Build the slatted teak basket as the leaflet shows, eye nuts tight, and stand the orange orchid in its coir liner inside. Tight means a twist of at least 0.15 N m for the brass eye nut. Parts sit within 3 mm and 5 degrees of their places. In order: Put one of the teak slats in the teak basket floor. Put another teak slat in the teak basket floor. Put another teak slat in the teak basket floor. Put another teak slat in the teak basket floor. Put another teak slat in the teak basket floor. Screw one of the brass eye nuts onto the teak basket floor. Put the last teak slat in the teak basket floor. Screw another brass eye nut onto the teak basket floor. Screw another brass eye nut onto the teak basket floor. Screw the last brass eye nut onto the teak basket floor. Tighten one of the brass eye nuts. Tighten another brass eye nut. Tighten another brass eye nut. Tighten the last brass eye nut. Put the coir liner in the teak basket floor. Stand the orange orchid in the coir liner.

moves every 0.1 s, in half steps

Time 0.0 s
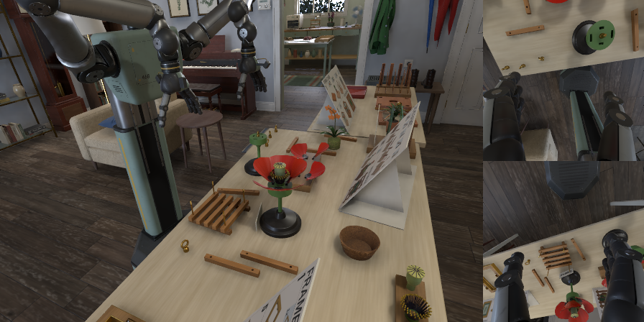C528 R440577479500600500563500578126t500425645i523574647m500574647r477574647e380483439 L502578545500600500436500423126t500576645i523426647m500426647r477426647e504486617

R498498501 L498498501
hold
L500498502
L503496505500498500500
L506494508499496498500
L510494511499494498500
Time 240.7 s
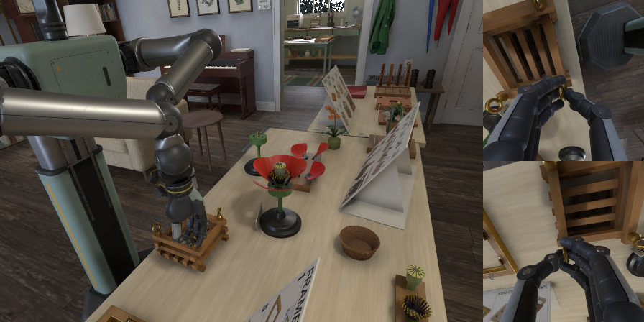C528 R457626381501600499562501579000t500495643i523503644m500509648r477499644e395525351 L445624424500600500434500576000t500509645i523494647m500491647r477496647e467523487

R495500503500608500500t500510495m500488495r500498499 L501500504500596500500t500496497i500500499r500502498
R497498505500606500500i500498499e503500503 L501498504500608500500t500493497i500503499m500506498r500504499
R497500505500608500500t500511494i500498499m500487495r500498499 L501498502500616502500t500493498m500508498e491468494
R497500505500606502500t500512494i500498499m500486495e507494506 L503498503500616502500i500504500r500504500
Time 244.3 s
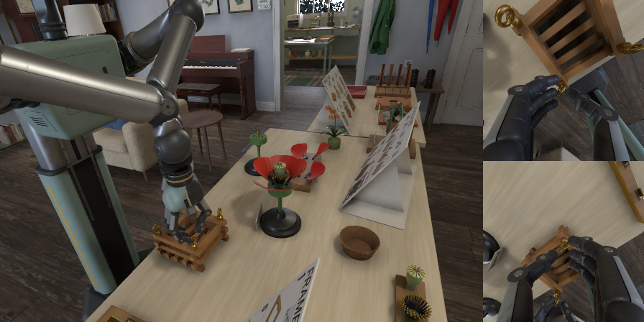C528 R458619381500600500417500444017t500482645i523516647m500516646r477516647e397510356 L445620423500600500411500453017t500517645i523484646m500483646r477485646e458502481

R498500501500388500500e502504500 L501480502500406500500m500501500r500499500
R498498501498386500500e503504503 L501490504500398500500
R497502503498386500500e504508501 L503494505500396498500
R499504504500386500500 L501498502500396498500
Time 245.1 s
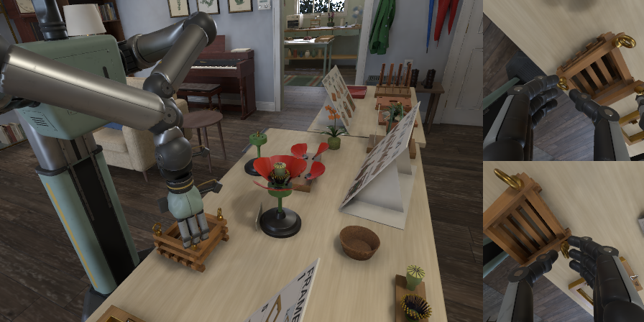C528 R458624381500600499556500417015t500483645i523515647m500515646r477515647e400508358 L446618423500600500541500409017t500518645i523484646m500483646r477484647e465513486

R497514503500468500500t500505500i500495500m500496500r500494500e524456547 L499512504500404500500
Rt500505500i500495500m500496500r500494500 L499520504500402498500t500499500r500501500
Rt500505500i500495500m500496500r500494500 L498524501500416498500t500496500i500504500m500504500r500504500
Rt500505500i500495500m500496500r500494500 L496526499500436500500r500505500
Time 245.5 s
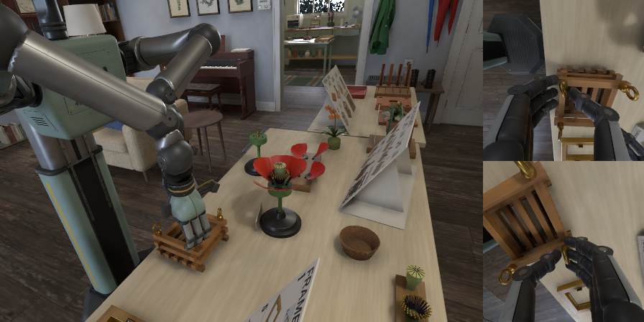C528 R458626382500600499568499426005t500488645i523509647m500511646r477508647e402503364 L446622423500600500590500456016t500517645i523484646m500484646r477485647e467521487

Rt500505500i500495500m500501500 L498516501500464500500t500495500i500504500m500504500r500505500
Rt500501500i500499500m500499500r500499500 L499506504500486500500t500495500i500504500m500505500r500505500
Rt500504498i500498499m500498499r500498499 Li500504500r500505500
R498498501 Lt500496500i500504500m500505500r500505500
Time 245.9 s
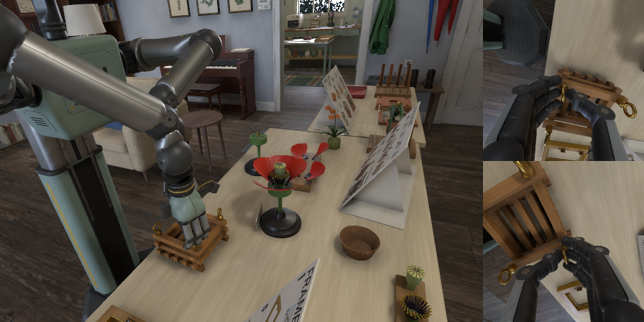C528 R458626382500600499567500426001t500492645i523505647m500511647r477505647e402503364 L446624423500600500596500471005t500512645i523489646m500489646r477490647e467524487

Rt500505498i500497499m500495499r500497499 Lt500496500i500505500m500505500r500505500
Rr500497499 Lt500496500i500505500m500505500r500504500
Lt500495500m500504500
L498498500t500497498i500501499m500501499r500502499
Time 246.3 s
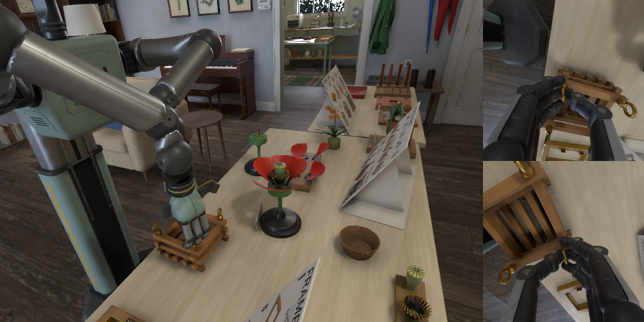C528 R458626381500600499567499426000t500494644i523503646m500510647r477502646e402503364 L446624423500600500596500471000t500509645i523494647m500493647r477495647e467524487

R498500501 Lt500493496i500501498m500503498r500503498
hold
Lt500493497i500503499m500505498r500503499
Li500502500
R498500501500504500500
R498498501500514500500
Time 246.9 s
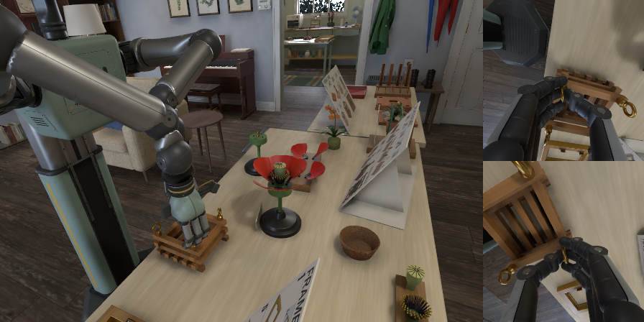C528 R458626381500600499567499426000t500495644i523503646m500510647r477502646e402503364 L446624423500600500596500471000t500507644i523497645m500493646r477499645e467524487

R498498501500532500500e496524483
R499498504500556500500i500499500m500495499e492540471
R499498504500580500500t500504498m500495498e491550469 L498500501500504500500
R501498502500600500500m500494498r500499499e489554469 L500500500500514500500t500493497
